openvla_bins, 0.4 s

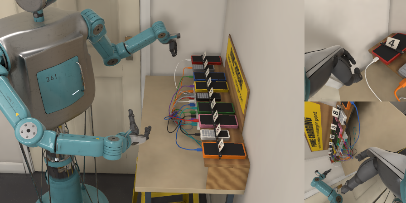R -49 76 1442, 7 -72 69, 58 59 56, 96, tips 15 -12 123, 21 106 124, 4 106 125. L 128 -254 1986, 30 82 49, -17 55 -82, 7, tips 18 -31 106, 18 -63 108, 6 -43 74. Base. Camera 1072, 0 -83 -56

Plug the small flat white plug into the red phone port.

128 128 128 128 128 128 255 128 128 128 128 128 128 128 128 128 94 123 105 130 150 148 68 126 139 129 126 117 128 128 128 128 128 128 128
